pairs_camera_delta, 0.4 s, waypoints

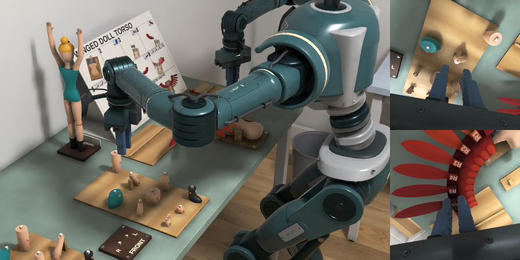R 120 -148 1865, 0 87 49, -81 29 -51, 11. L -177 42 1453, -1 86 51, 29 -48 83, 22. Base. Camera 909, 1 -86 -50

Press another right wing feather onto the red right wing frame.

R: position x=+0 y=+8 z=+5 rotation rx=+0.0 ry=+0.0 rz=-0.1 grip=-6 | L: position x=+0 y=+0 z=+0 rotation rx=+0.1 ry=+0.0 rz=+0.0
